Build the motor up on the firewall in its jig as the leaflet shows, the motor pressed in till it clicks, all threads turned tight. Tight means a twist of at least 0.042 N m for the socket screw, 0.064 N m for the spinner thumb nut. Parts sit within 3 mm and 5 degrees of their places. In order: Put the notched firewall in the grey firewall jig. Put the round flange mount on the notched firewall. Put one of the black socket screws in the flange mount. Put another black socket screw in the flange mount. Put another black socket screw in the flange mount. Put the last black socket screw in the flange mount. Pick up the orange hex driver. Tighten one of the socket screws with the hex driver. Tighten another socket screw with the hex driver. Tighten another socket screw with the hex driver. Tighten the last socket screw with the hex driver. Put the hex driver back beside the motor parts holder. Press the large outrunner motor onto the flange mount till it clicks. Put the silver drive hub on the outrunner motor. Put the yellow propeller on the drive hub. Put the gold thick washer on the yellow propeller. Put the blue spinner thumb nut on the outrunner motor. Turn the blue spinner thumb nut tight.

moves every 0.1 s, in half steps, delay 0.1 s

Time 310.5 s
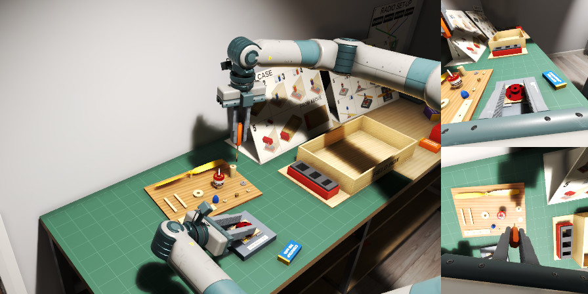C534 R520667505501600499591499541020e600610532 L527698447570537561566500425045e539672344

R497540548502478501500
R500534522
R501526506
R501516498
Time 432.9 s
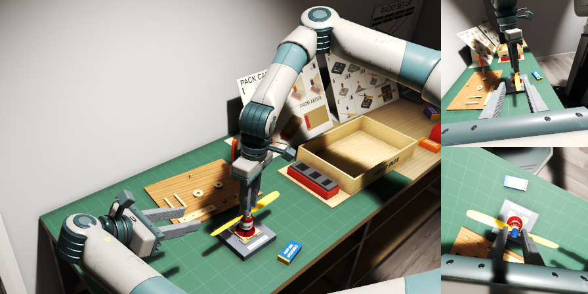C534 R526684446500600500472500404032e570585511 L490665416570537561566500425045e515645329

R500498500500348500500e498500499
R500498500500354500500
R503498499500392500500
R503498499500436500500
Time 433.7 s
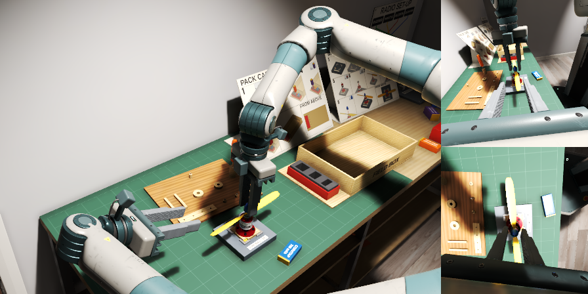C534 R526684446500600500547500412032e570585511 L490665416570537561566500425045e515645329

hold
hold
R503498499500500500493
hold
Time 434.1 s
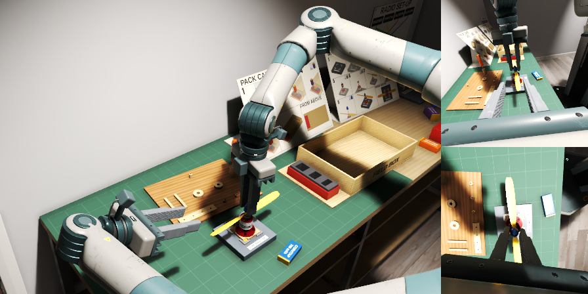C534 R526684446500600500547500412019e570585511 L490665416570537561566500425045e515645329

R503498499500500500493
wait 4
R503500499500506500500
R503500499500544500500
R503500499500588500500e498504499
R503500499500624500500
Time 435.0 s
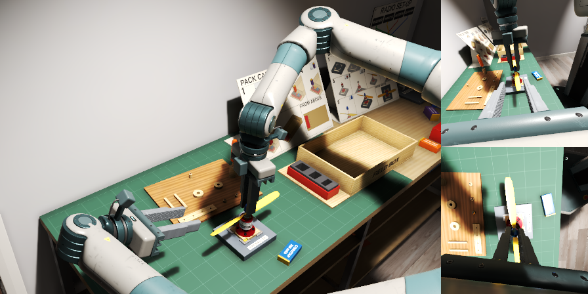C534 R526684446500600500538500408019e570585511 L490665416570537561566500425045e515645329

R503500499500642500500e496500495
R503500499500650500500
R502500501500652500500
R502500501500652500500
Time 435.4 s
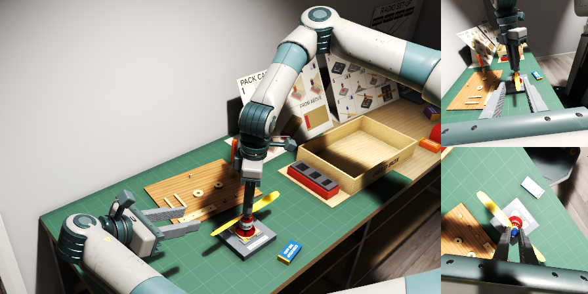C534 R526684446500600500467500406019e570585511 L490666416570537561566500425045e515645329

R502500501500652500500e498506499
R503500499500652500500
R503500499501654498500
R503500499501654498500e494504494
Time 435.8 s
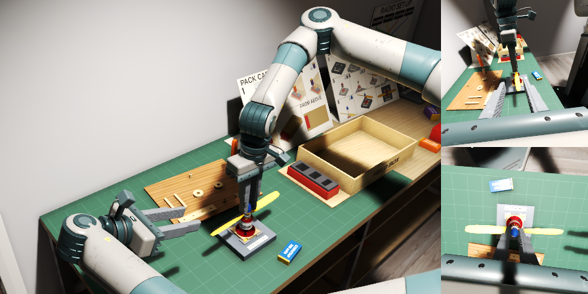C534 R526684446500600500409500458019e570585511 L490665416570537561566500425045e515645329

R503500499501654498500
R503500499500652500500
R503500499500652500500
R503500499500652500500e498504499
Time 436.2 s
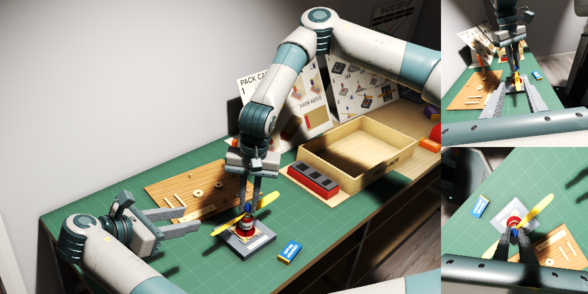C534 R526684446500600500407500537019e570586511 L490665416570537561566500425045e515645329

R503500499500652500500
R503500499500654500500
R503500499500654500500
R503498499500654500500e498504499
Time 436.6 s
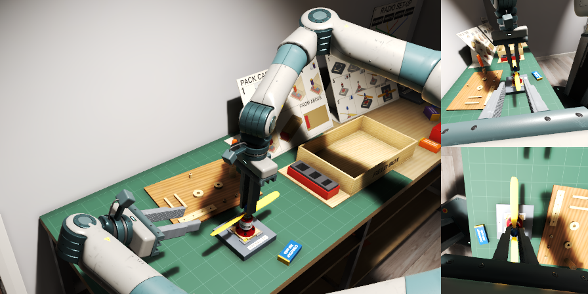C534 R526684446500600500462500593019e570586511 L490665416570537561566500425045e515645329

R503498499500652500500
R503498499500652500500
R503498499501652498500e498502499
R503498499501652498500
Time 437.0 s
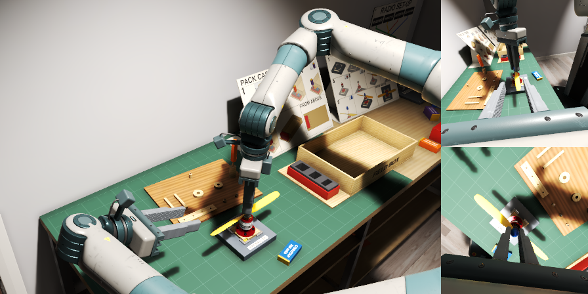C534 R526684446500600500540500591019e571587512 L490665416570537561566500425045e515645329

R503498499501654498500
R503498499500654500500
R502500501500646500504e498506499
R502500501500608500500
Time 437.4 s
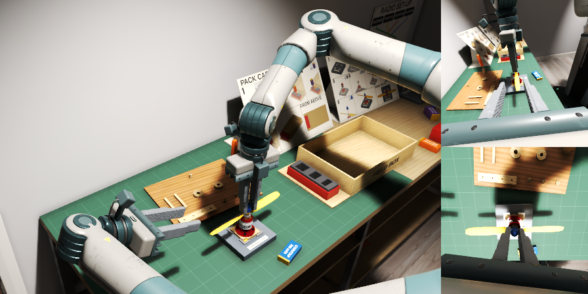C534 R526684446500600500594500534019e571587512 L490665416570537561566500425045e515645329

R502500501500566500500
R503498499
hold
hold
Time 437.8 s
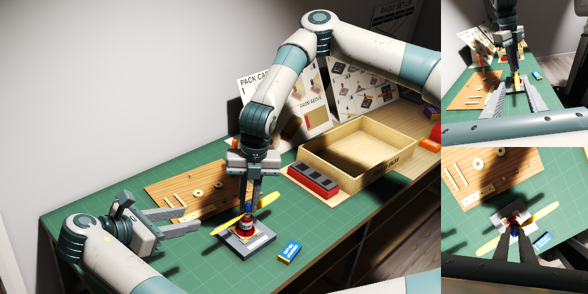C534 R526684446500600500600500497019e571587512 L490665416570537561566500425045e515645329

hold
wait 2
R503498499500526500500
R503498499500546500500
R503498499500548500500
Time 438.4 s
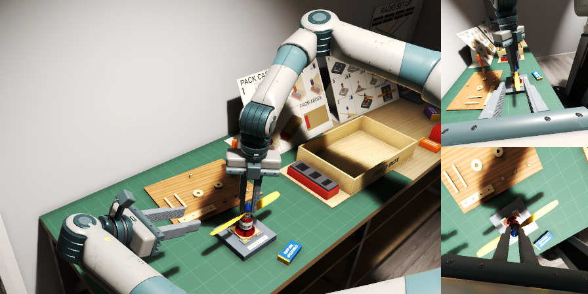C534 R526684446500600500600500492019e571587512 L490665416570537561566500425045e515645329

hold
hold
hold
hold
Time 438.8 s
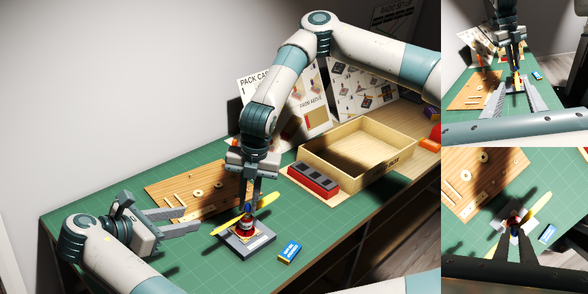C534 R526684446500600500597500475019e571588512 L490665416570537561566500425045e515645329

hold
R503498499500496500490
R503498499500492500500
hold
R503498499500496500538
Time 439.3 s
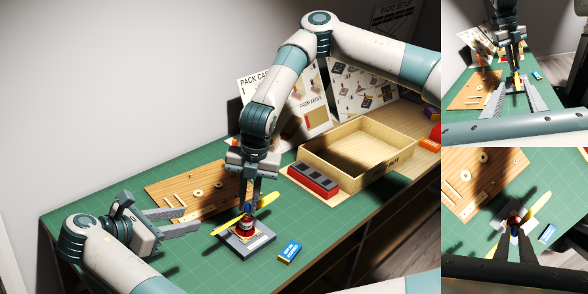C534 R526684446500600500597500477018e571588512 L490665416570537561566500425045e515645329

hold
hold
hold
hold
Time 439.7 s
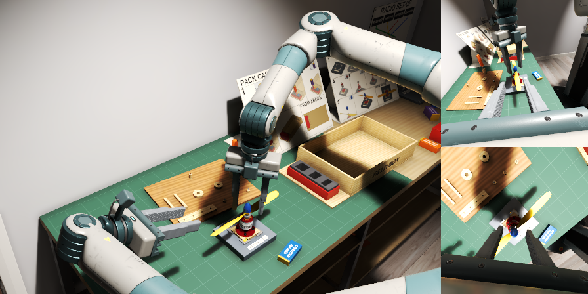C534 R526684446500600500597500478056e571588512 L490665416570537561566500425045e515645329

R501496498
R501492498
R501484498
R502474501
R502462501
R504454501503498499500
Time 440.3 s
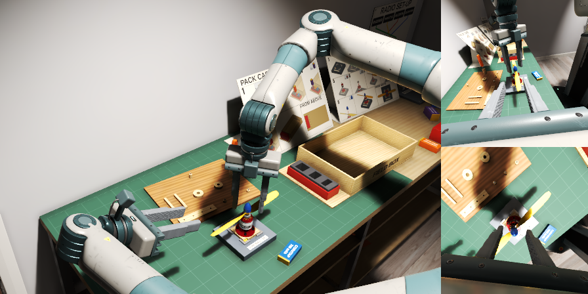C534 R526682446500600500597500478056e571586512 L490665416570537561566500425045e515645329

R513450499506486499500e497464491
R524452497511472498500
R534450496513460499500
R544448495516456498500
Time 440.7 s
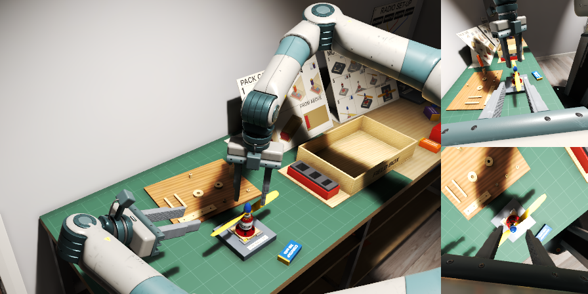C534 R528675446500600503599500486056e571580511 L490665416570537561566500425045e515645329

R547444498516454498500
R548442496516452501500
R547442498516452501500
R547442495515452503500
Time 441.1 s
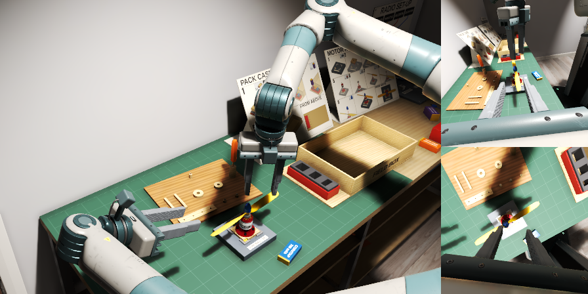C534 R534667445498599511599500510056e572573510 L490665416570537561566500425045e515645329

R547442495517454504500
R545444497517454504500e504446483
R538454497517454504500
R527464499514456504500
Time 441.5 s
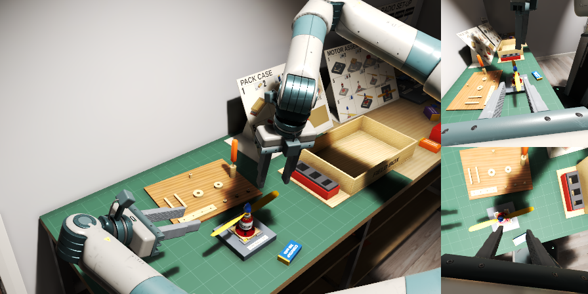C534 R541658445493598518594501535056e572565508 L490665416570537561566500425045e515645329

R516478498509468504500
R508488498506480502500
hold
hold
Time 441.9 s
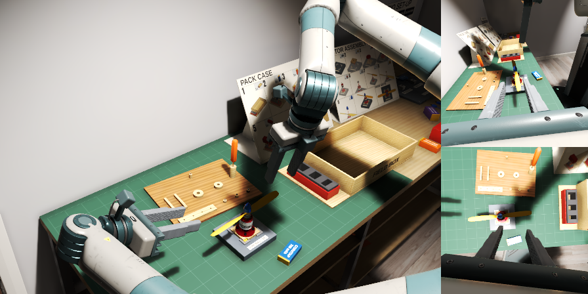C534 R543655444487597522586500550056e572562507 L490665416570537561566500425045e515645329

R503498499
hold
hold
hold
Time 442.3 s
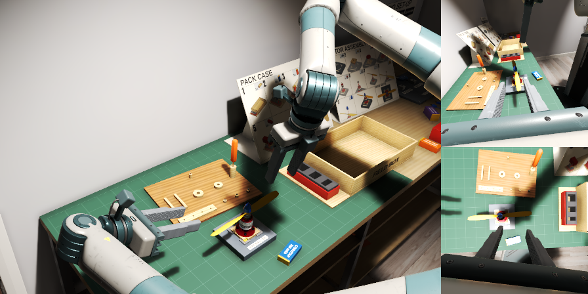C534 R543655444488597522586499551056e572562506 L490665416570537561566500425045e515645329

hold
R502498501
hold
hold
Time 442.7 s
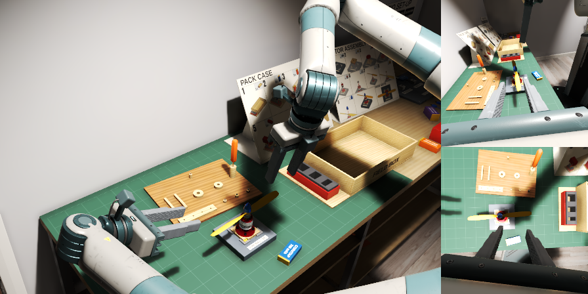C534 R543655445488597522586499551056e572562507 L490665416570537561566500425045e515645329

hold
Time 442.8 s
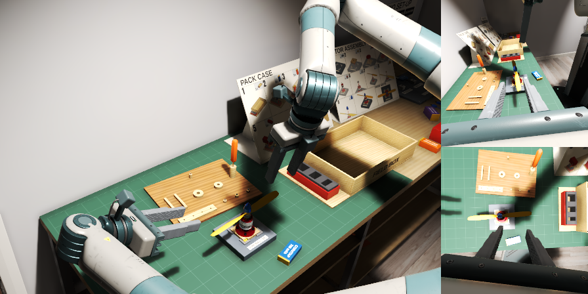C534 R543655445488597522586499551056e572562507 L490665416570537561566500425045e515645329

hold
hold
R503500499
hold
hold
hold
R503498499
done
